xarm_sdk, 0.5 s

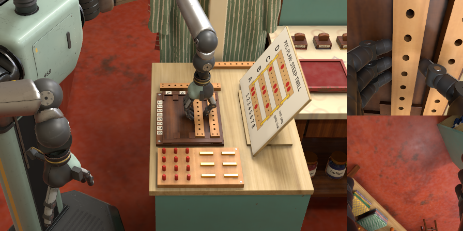R 421 -382 282, 0 0 -100, 0 100 0, 126, tips 0 -75 145, 23 74 147, 0 74 147, -23 74 147. L 472 330 16, -3 -2 -100, 89 46 -4, 30, tips 0 25 144, 23 -23 147, 0 -23 146, -23 -23 147. Base. Camera 1007 -999 1300, -32 67 -67, 90 44 1
right.set_servo_cartesian([420.9, -381.9, 281.9, 179.9, -0.3, -180.0])
right.set_gripper_position(850)
right.move_thumb(0.0, -75.4, 145.1)
right.move_index(23.0, 73.7, 146.7)
right.move_middle(0.0, 73.7, 146.7)
right.move_ring(-23.0, 73.7, 146.7)
left.set_servo_cartesian([471.5, 330.0, 16.1, -177.9, 0.4, 117.3])
left.set_gripper_position(204)
left.move_thumb(0.0, 24.8, 144.4)
left.move_index(23.0, -23.2, 146.6)
left.move_middle(0.0, -23.3, 146.3)
left.move_ring(-23.0, -23.3, 146.8)
base.move(0.0, 0.0, 0.0)

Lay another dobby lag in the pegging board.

right.set_servo_cartesian([420.9, -382.3, 281.8, 179.9, -0.2, -179.9])
right.move_thumb(0.0, -75.3, 145.1)
right.move_index(23.0, 73.6, 146.8)
right.move_middle(0.0, 73.6, 146.8)
right.move_ring(-23.0, 73.6, 146.8)
left.set_servo_cartesian([460.5, 347.4, 41.4, -178.2, 0.7, 106.9])
left.set_gripper_position(251)
left.move_thumb(0.0, 28.1, 143.9)
left.move_index(23.0, -26.9, 146.7)
left.move_middle(0.0, -27.0, 146.4)
left.move_ring(-23.0, -27.0, 146.8)
